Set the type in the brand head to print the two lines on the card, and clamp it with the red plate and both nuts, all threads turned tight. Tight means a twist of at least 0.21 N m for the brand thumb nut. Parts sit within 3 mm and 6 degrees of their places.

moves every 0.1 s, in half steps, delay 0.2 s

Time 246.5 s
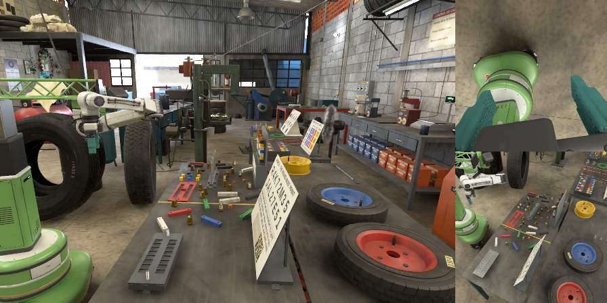C514 R344573560500600500529500404094e401530618

hold
R500496500
R500486500e500486500
R500472500e500472500
R500458500e500460500
R500450500e498454501
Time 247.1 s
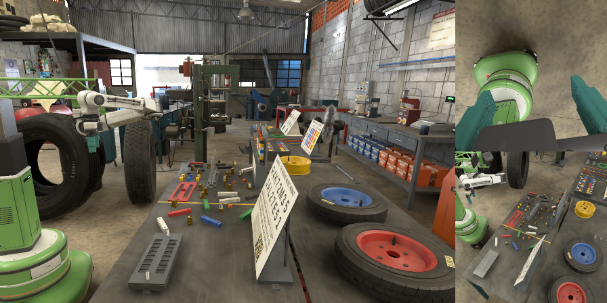C514 R344570560500600500529500404094e401527618

R500450500e498454501
R498456501e500458500
R498458501e500458500
R500460500e500460500
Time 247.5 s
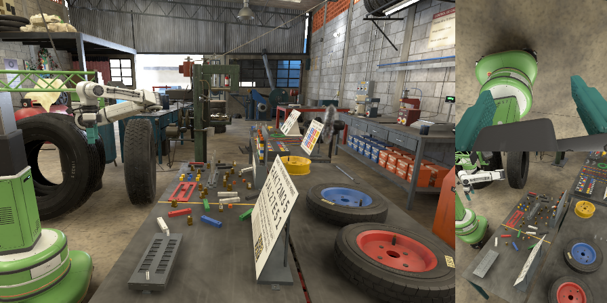C514 R344560560500600500529500404094e400518618

R500460500e500460500
R500460500e500460500
R499460498e500460500
R500462500e500462500
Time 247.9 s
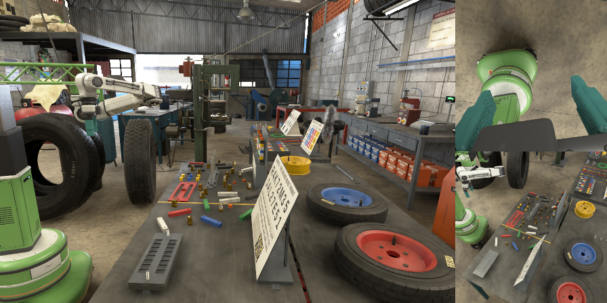C514 R344551560500600500529500404094e400509618

R500460500e500462500
R500464500e500464500
R500466500e500464500
R498470501e502466499
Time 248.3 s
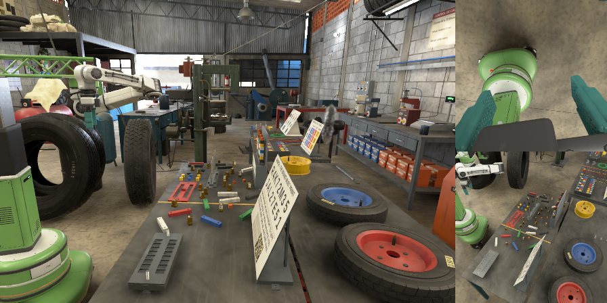C514 R344543560500600500529500404094e400501618

R498482501e502476499
hold
hold
hold
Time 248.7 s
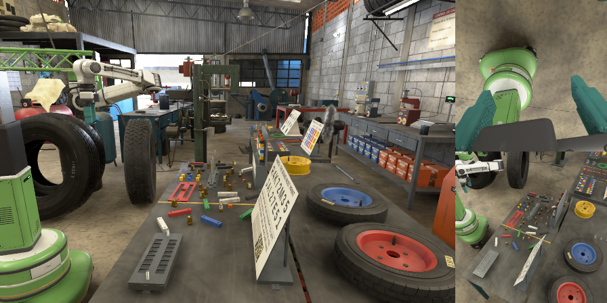C514 R344539560500600500529500404094e401496618

hold
hold
B501500500
B503499498
B507498496
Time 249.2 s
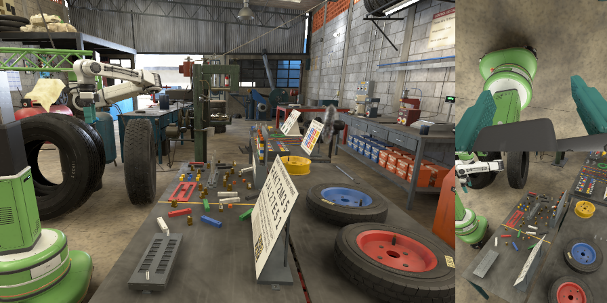C514 R344539560500600500529500404094e401496618

B511496495
B514495493
B518495491
B521493489
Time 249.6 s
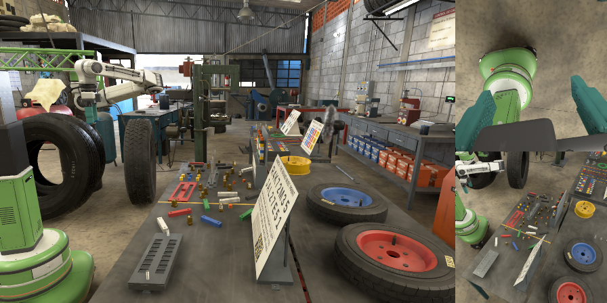C514 R348539559500600500528500404094e406496615

B524492487
B527491486
B530490485
B533490483
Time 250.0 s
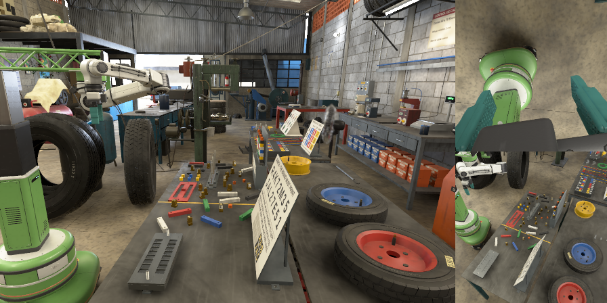C514 R356539554500600500524500403094e418496608

B535489482
B536488482
B537487480
B539487479
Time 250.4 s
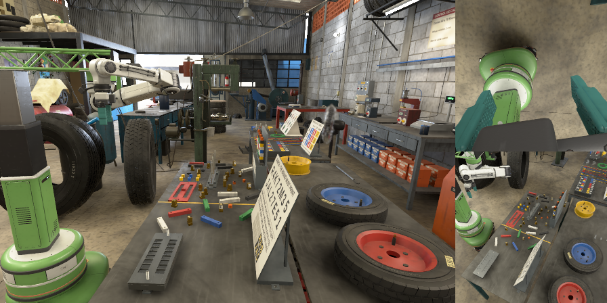C514 R370539547500600500519500402094e434496598

B540487480
B541486480
B541486479
B540487479
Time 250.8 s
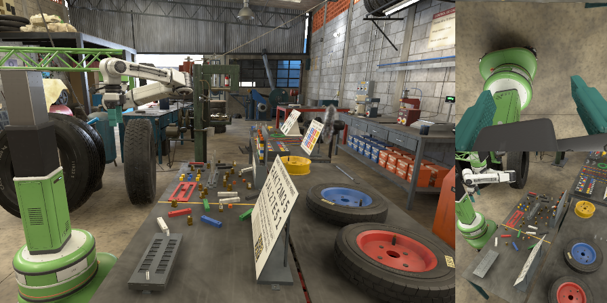C514 R385539538500600500513500401094e453496584

B540487479
B539487480
B538487481
B536488481
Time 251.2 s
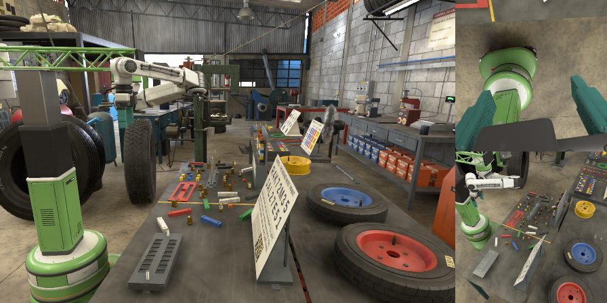C514 R400539527500600500507500400094e470496569

B534489482
B533490483
B530490484
B527491486
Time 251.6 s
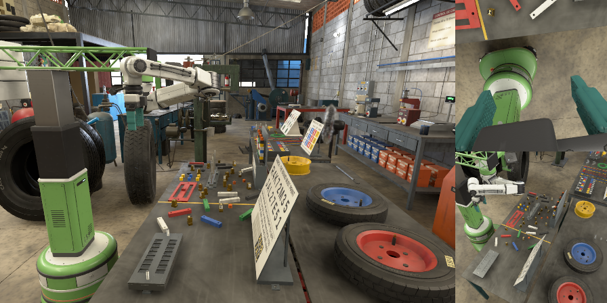C514 R412539517500600500501500400094e484496555

B525492488
B522493489
B518494491
B514495493
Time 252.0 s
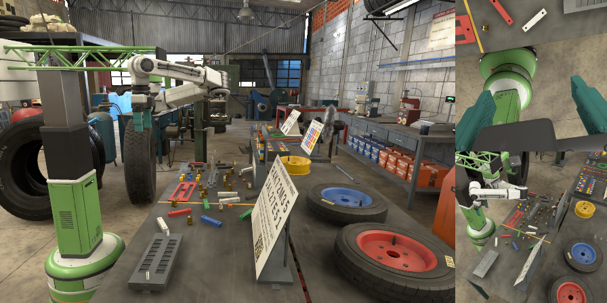C514 R421539509500600500497500400094e494496545

B511497494
B507498496
hold
hold
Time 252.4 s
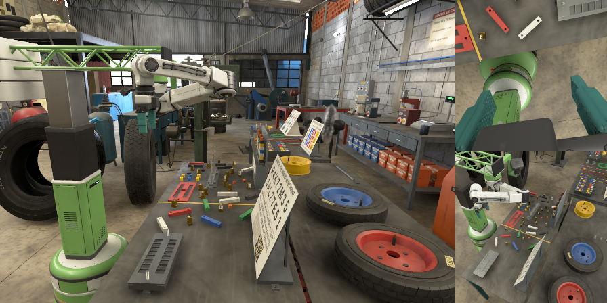C514 R425539505500600500495500400094e498496540

hold
hold
hold
hold
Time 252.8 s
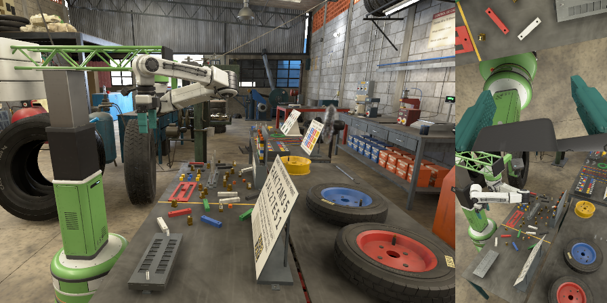C514 R425539505500600500494500400094e499496540

E510512
E530538
E555570
E572591
E574594
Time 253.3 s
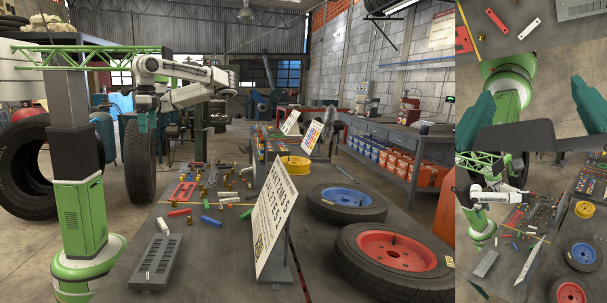C514 R425539505500600500494500400094e499496540

E559575
hold
hold
hold
